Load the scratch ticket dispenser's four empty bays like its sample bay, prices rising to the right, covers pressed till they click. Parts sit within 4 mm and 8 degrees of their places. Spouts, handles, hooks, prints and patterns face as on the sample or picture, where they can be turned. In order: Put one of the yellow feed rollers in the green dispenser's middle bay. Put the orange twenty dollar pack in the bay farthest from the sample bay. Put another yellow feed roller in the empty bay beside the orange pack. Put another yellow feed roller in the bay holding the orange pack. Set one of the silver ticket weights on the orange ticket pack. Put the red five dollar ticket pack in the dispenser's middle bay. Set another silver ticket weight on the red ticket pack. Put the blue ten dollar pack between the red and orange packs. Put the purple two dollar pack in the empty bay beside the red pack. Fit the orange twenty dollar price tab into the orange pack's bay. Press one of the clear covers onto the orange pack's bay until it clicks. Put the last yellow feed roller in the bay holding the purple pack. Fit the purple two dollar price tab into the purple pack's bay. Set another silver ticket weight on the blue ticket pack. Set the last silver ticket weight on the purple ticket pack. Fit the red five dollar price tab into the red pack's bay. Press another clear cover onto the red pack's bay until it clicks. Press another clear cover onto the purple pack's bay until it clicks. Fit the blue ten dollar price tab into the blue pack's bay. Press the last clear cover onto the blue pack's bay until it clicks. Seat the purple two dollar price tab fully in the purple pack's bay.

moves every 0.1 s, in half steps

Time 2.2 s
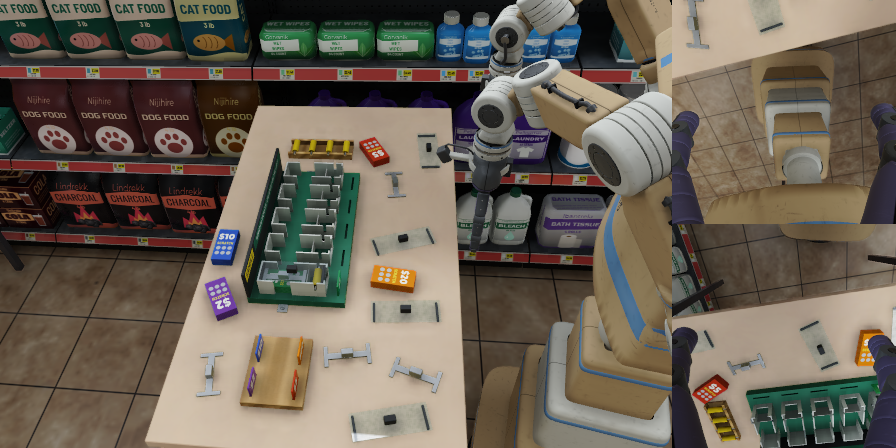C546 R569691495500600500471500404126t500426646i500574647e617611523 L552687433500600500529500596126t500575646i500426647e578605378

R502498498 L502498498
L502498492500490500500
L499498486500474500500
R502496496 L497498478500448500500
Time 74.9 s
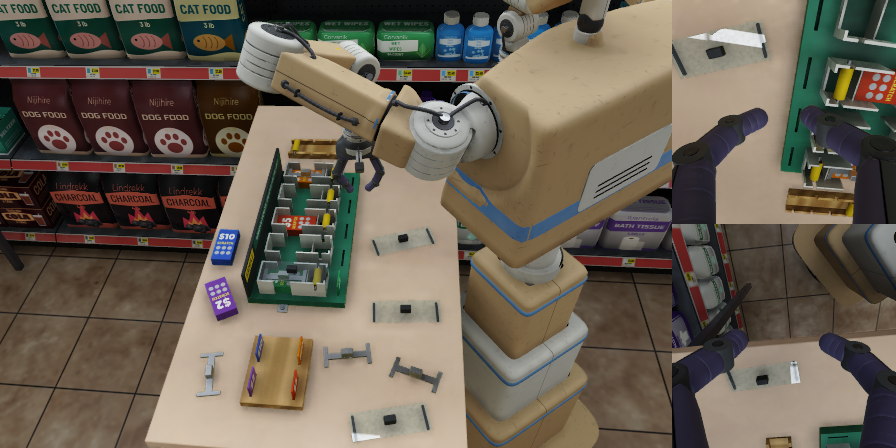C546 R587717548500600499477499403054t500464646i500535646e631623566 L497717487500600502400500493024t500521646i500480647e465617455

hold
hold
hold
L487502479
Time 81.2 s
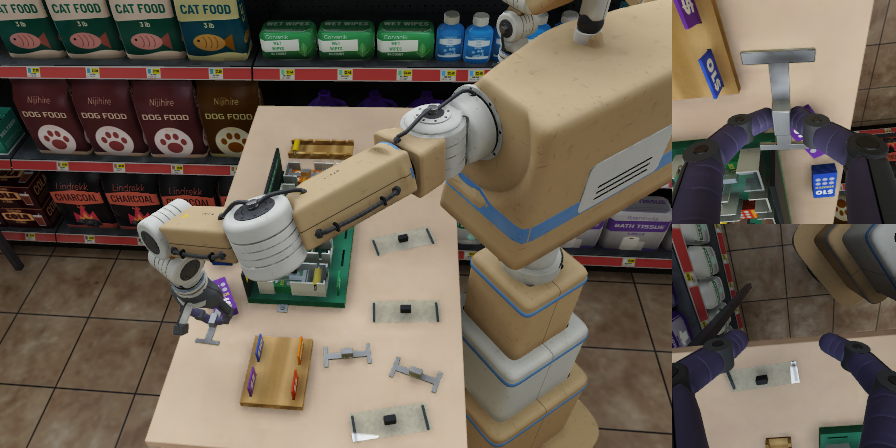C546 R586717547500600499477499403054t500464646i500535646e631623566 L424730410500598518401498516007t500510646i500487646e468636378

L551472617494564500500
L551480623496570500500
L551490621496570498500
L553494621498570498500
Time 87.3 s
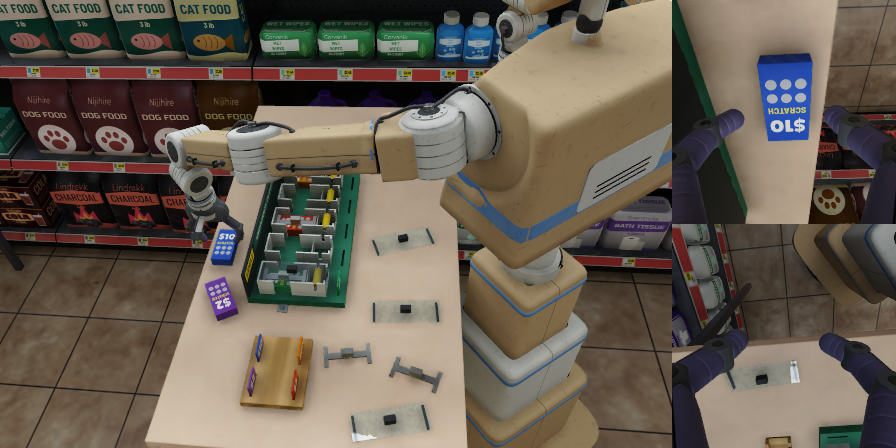C546 R586717547500600499477500403054t500464646i500535646e631623566 L415743476502598517400500509061t500539646i500461646e457650437

L506498500
L503502512
L501508526e524518565
L502514532500498502500
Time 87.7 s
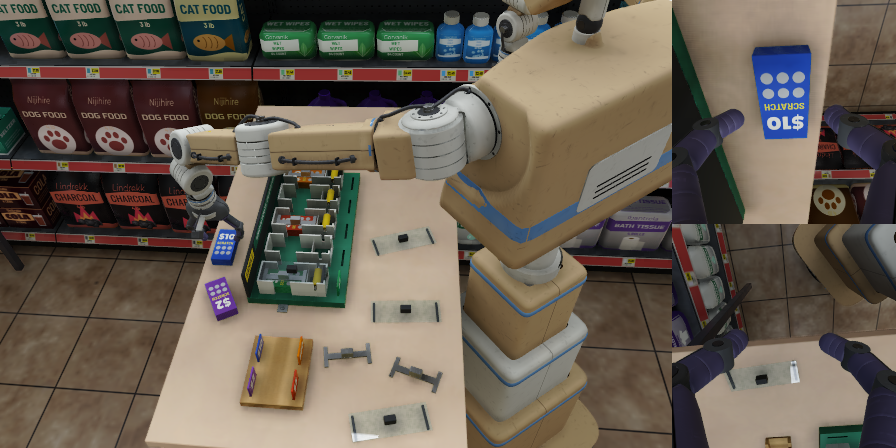C546 R586716547500600499477500403054t500464646i500535646e631623566 L415745478502598517400500509061t500539646i500461646e459652443

L504518528
L509522512
L510522501
L508522496
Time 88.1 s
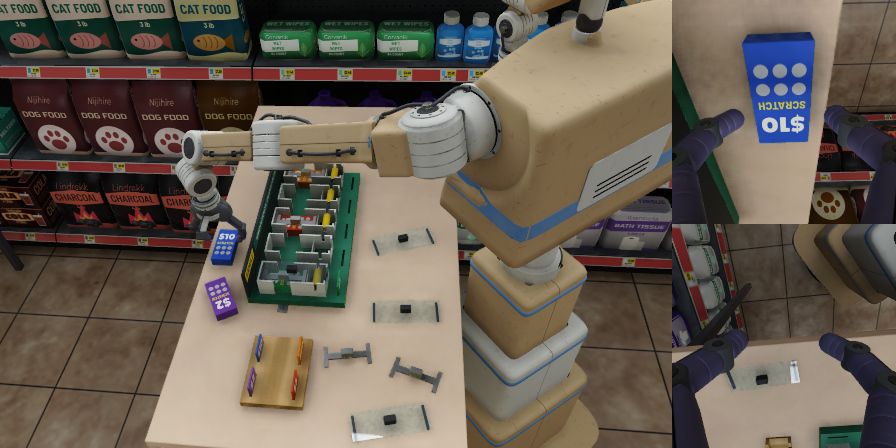C546 R586717547500600499477500403054t500464646i500535646e631623566 L415750482501599517400500508061t500539646i500461646e464657450

L508522498
L508522500
L506520498
L506510498
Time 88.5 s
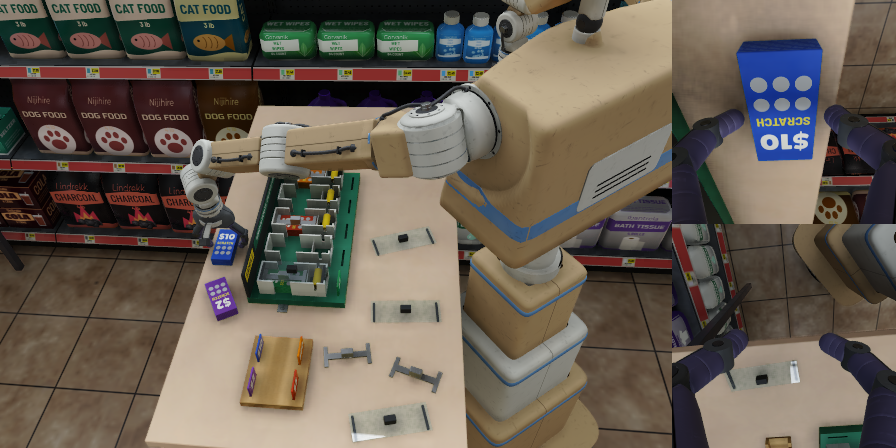C546 R586717548500600499477499403054t500464646i500535646e631623566 L415756482501599517400500508061t500539646i500461646e466662452

hold
hold
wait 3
Lt500495500i500505500
hold
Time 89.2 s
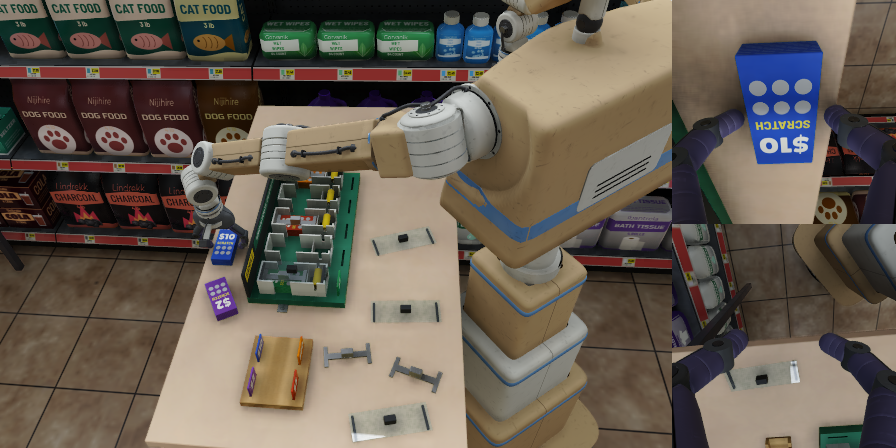C546 R586717548500600499477499403054t500464646i500535646e631623566 L415756482501599517400500508060t500538646i500462646e467663451

Lt500495500i500505500
Lt500495500i500505500
Lt500495500i500505500
Lt500495500i500505500
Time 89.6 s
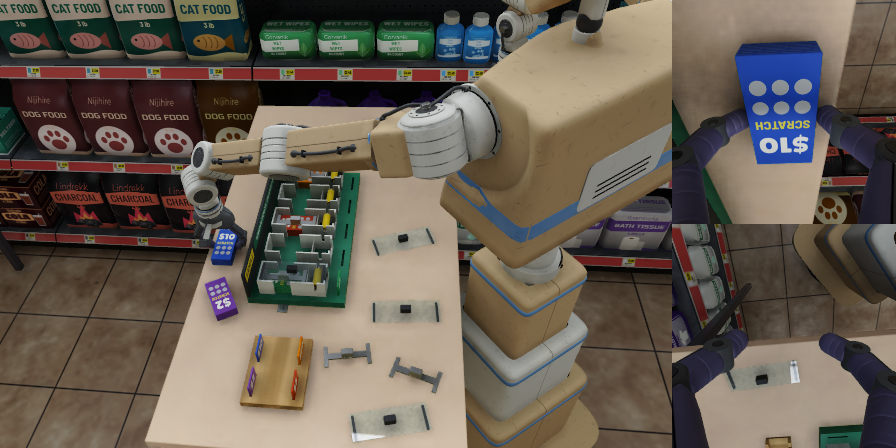C546 R586717548500600499477499403054t500464646i500535646e631623566 L415756482501599517400500508048t500532646i500468647e467663451

Lt500495500i500499500
Lt500497499i500504499
Lt500491498i500514497
Lt500486495i500525493
L506484498t500484495i500526492
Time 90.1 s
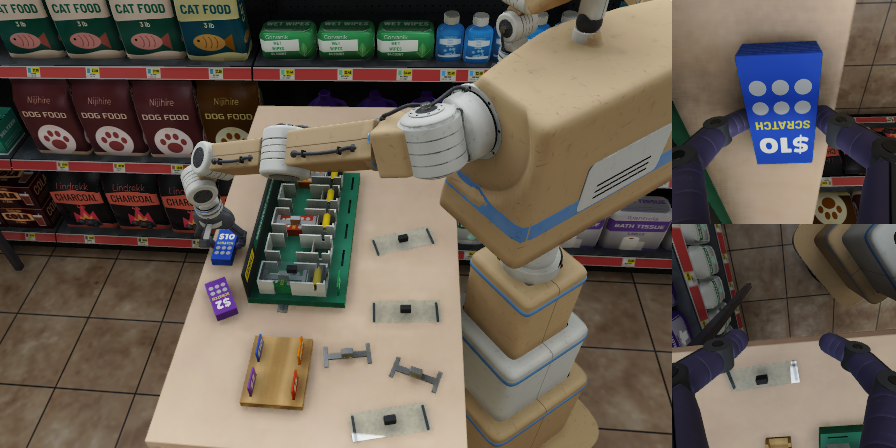C546 R586717548500600499477499403054t500464646i500535646e631623566 L415756482501599517400500508043t500529646i500470646e467663451

L508460498t500483495i500526492e475458485
L508426498500494500500e456424460
L508392498498486498500e453404449
L520378505496468496500e465410448
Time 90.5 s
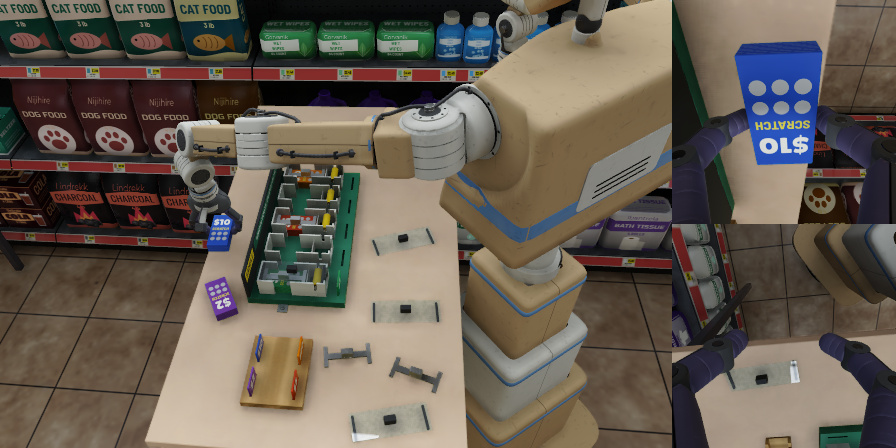C546 R586716547500600499477499403054t500464646i500535646e631623566 L415740482500599517400500500042t500529646i500470646e459650444

L543378518494444496500
L568408538494424496500
L589448557494414498500
L604480568496408498500
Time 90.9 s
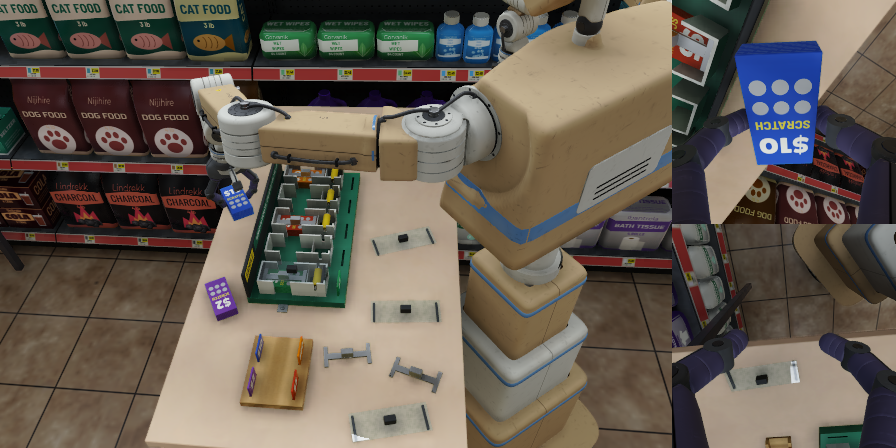C546 R586716547500600499477500403054t500464646i500535646e631623566 L429725491493599511414500448042t500529646i500470646e456639436

L610492574498404500500e518504567
L608498572500406502500e527488585
L608500574502410504500e538480602
L604516566502418504500e548488605
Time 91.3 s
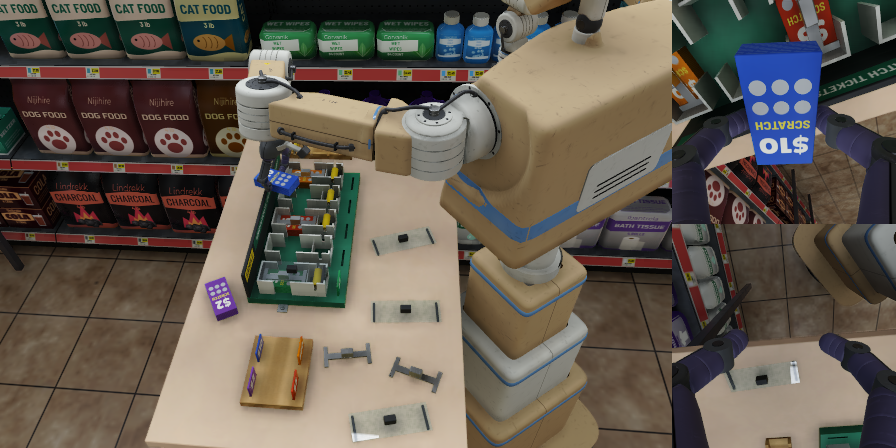C546 R586717548500600499477499403054t500464646i500535646e631623566 L450725507485599504463499407042t500529646i500470646e460638451

L587542555502430504500e555512595
L556558535502454504500e546536565
L527556516502478502500e530540534
L510542501e517528517
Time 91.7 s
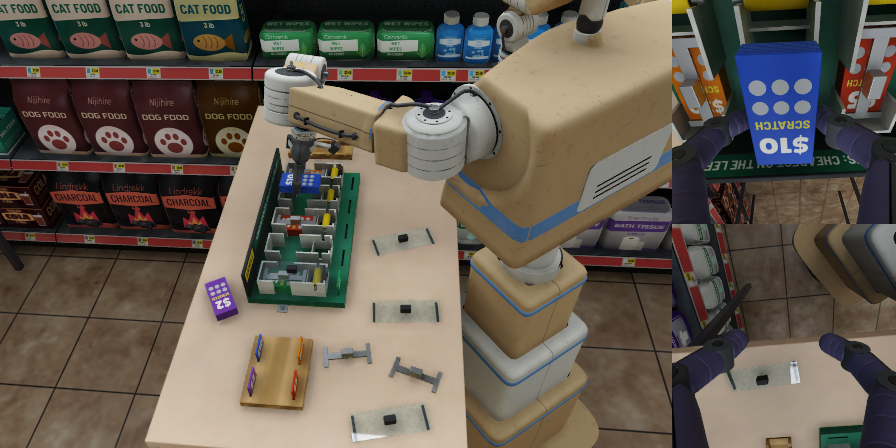C546 R586717548500600499477499403054t500464646i500535646e631624566 L460737513483598500490499400042t500529646i500470646e469643465

hold
L502500498502500500500
hold
hold
hold
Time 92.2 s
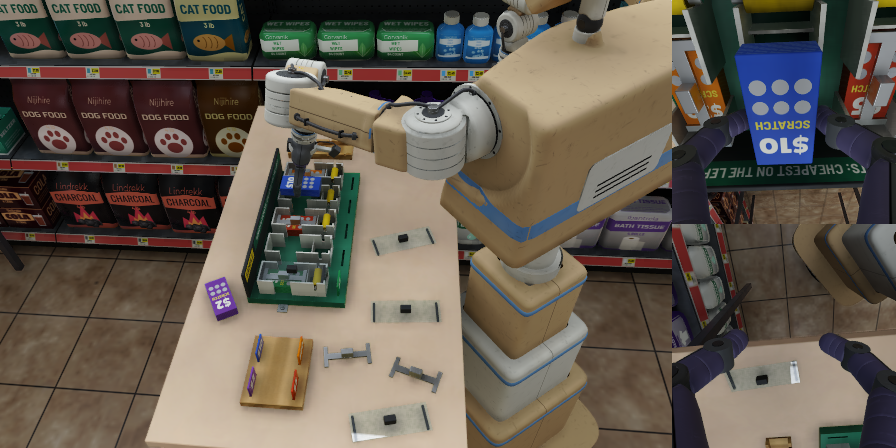C546 R586717548500600499477499403054t500464646i500535646e631623566 L460738514483598501491499400042t500529646i500470646e470644466

L502496496
L502498494
hold
hold
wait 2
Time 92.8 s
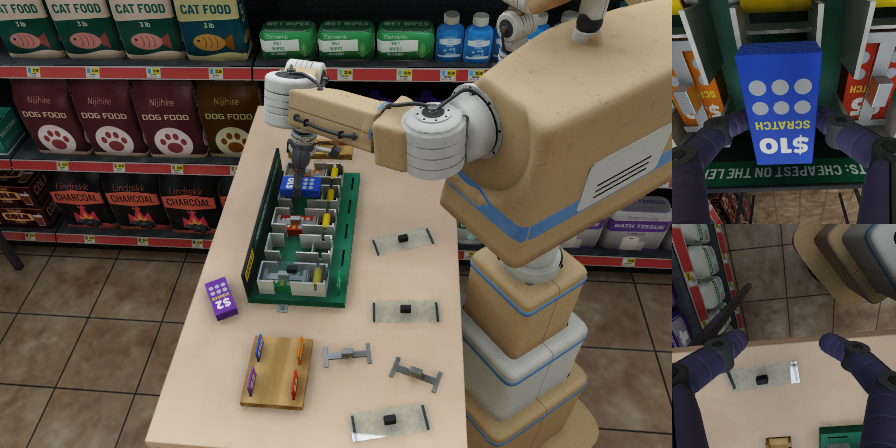C546 R586717548500600499477499403054t500464646i500535646e631623566 L460738513483598501490500400042t500529646i500470646e469644465

L500500498500500498500
L498504498
L500508496
L502508496
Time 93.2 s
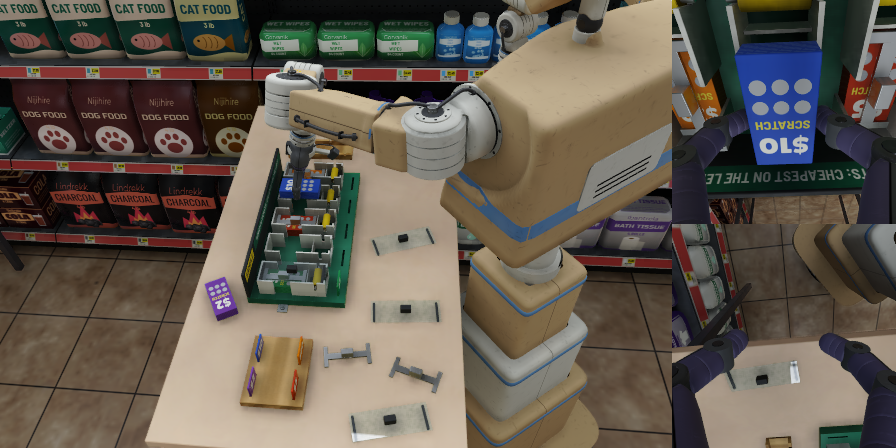C546 R586717548500600499477499403054t500464646i500535646e631623566 L460740513484599501490499400042t500529646i500470646e470645465

L502508498
L502508498
L502508498
L502508498
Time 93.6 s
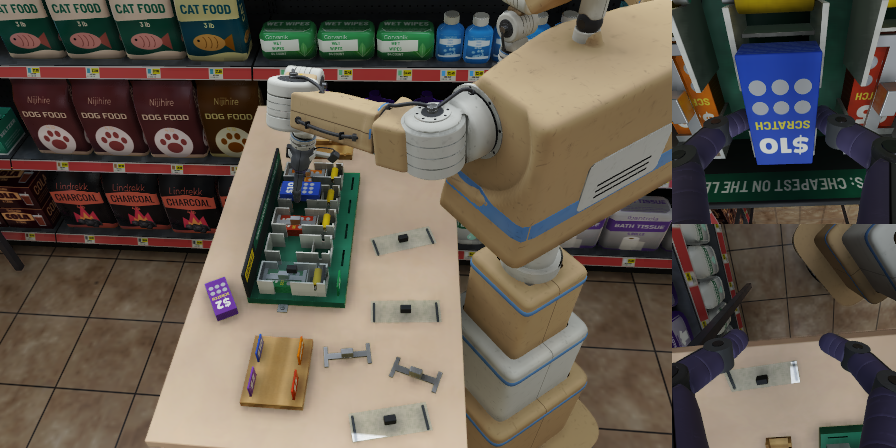C546 R586717548500600499477499403054t500464646i500535646e631623566 L460742513484599501490499400042t500529646i500470646e470646466

L502508498
L502508498
L502508498502500500500
L502508498
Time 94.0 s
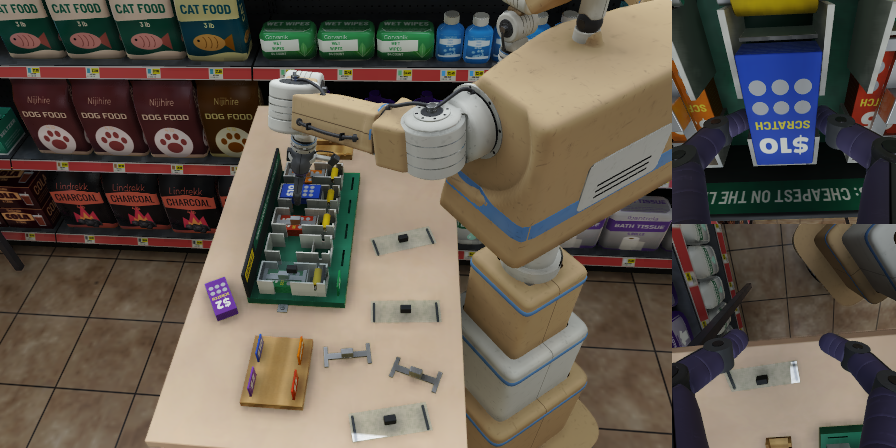C546 R586717548500600499477499403054t500464646i500535646e631623566 L460745513484599502490500400042t500529646i500470646e471648466

L502508496
L502508496
L502508498
L502508498
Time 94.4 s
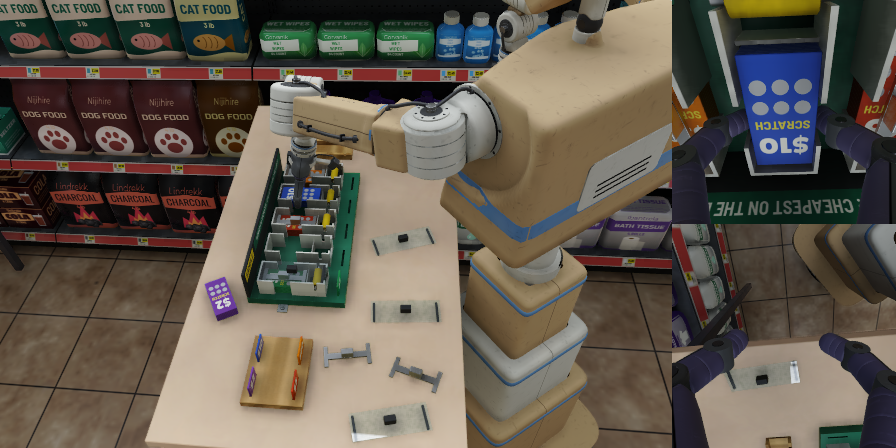C546 R586717548500600499477499403054t500464646i500535646e631623566 L459747513484599502490500400042t500529646i500470646e471649466

L504508498
L504508498
L502508498
L502508498
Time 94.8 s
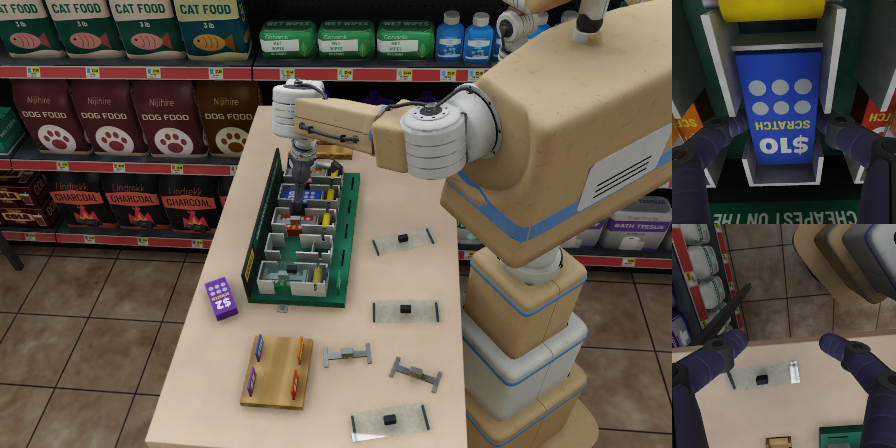C546 R586717548500600499477499403054t500464646i500535646e631623566 L459749513484599502490500400042t500529646i500470646e472651466

L502506498
L502504498
hold
hold
Lt500486496i500522494
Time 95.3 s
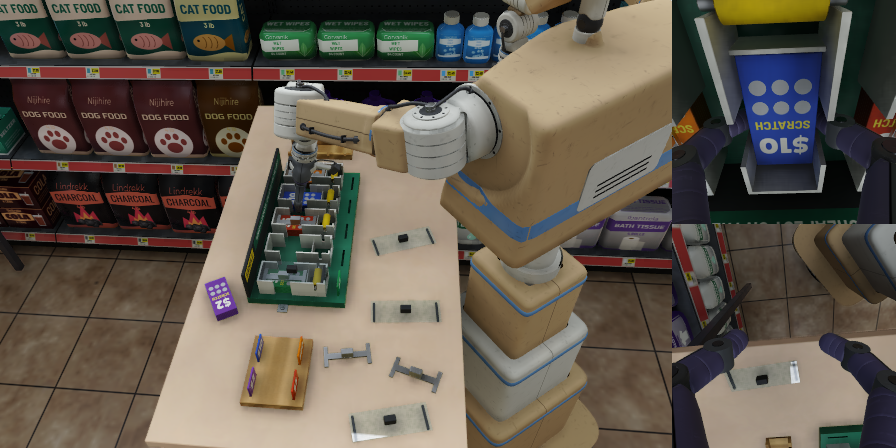C546 R586717548500600499477499403054t500464646i500535646e631623566 L460751513484599502490500400042t500529646i500470646e472652467

Lt500494499i500510498
Lt500501500i500499500
Lt500503500i500497500
Lt500505500i500496500
Lt500508500i500494500
hold
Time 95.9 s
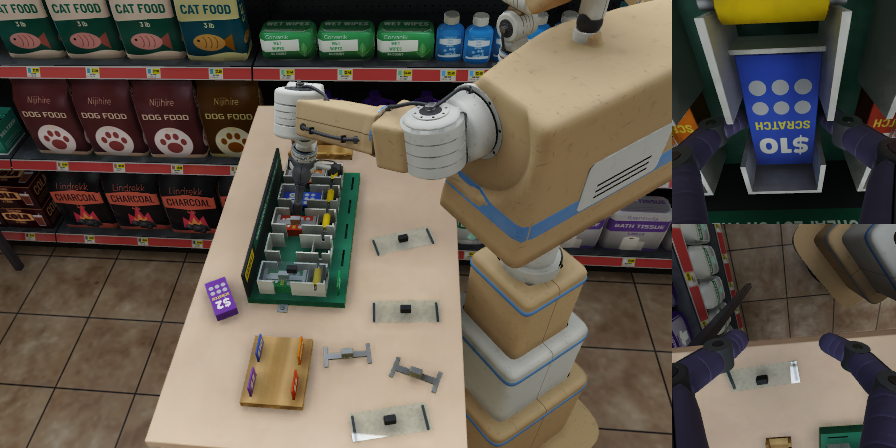C546 R586717548500600499477499403054t500464646i500535646e631623566 L459751513484599502490500400055t500536646i500464646e472652467

Lt500504500i500497500
Lt500501500
L502490498
L502480498
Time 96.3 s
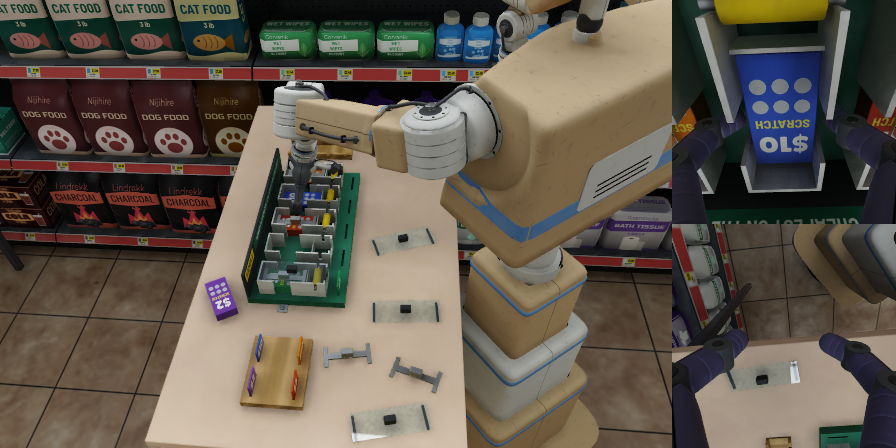C546 R586717548500600499477499403054t500464646i500535646e631623566 L460751513484599502490500400059t500538646i500463646e472652466

L502452496
L500422492500502498500
L482406465498512496500
L464406432496524494500e448436433
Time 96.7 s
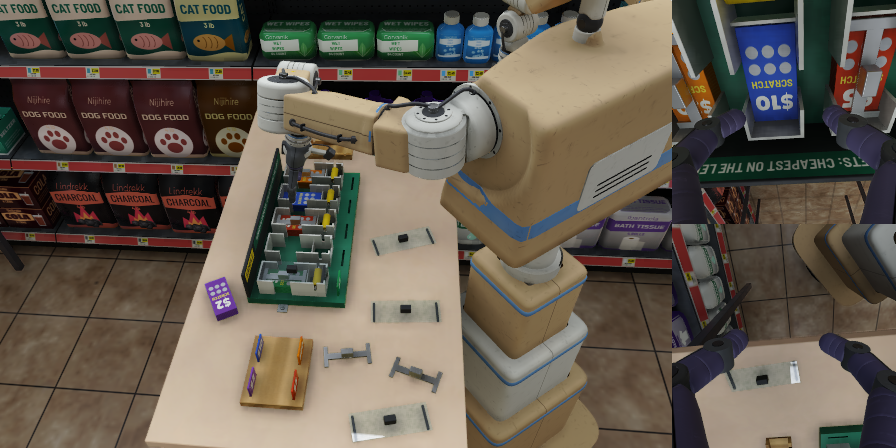C546 R586717548500600499477499403054t500464646i500535646e631623566 L458737511485599502487500401059t500538646i500463646e467644461

L446432399495536490500e443446405
L435458382495544488500
L429480372495550488500
L429492374497554488500
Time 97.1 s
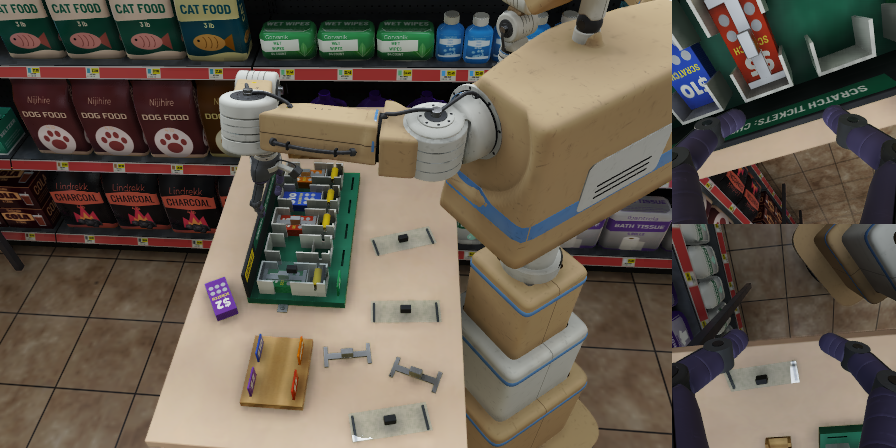C546 R586717547500600499477499403054t500464646i500535646e631623566 L444728486494600503455500411059t500538646i500463646e456635438

L429496372497556486500
L429498374499556486500
L431502376501554488500
L431508376503554490500
